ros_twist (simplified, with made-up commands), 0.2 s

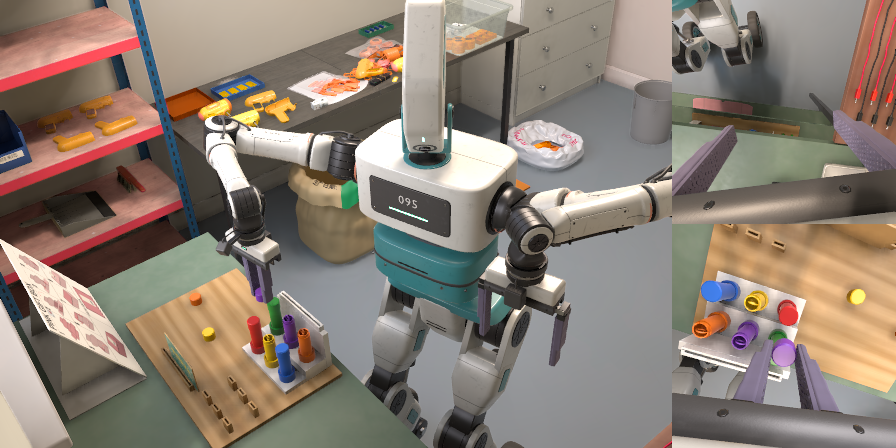R 373 -264 177, 0 -1 -100, -8 -100 1, 30. L 289 333 285, 0 0 -100, 0 100 0, 128. Base. Camera 1161 690 1259, -60 -53 -60, -61 79 -9

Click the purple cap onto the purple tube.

right_twist: {linear: {x: -0.019, y: 0.204, z: -0.010}, angular: {x: 0.00, y: 0.00, z: 0.00}}
right_gripper: {position: 0.021}
left_twist: {linear: {x: 0.000, y: 0.000, z: 0.000}, angular: {x: 0.00, y: 0.00, z: 0.00}}
left_gripper: {position: 0.128}
cmd_vel: {linear: {x: 0.000, y: 0.000}, angular: {z: 0.00}}
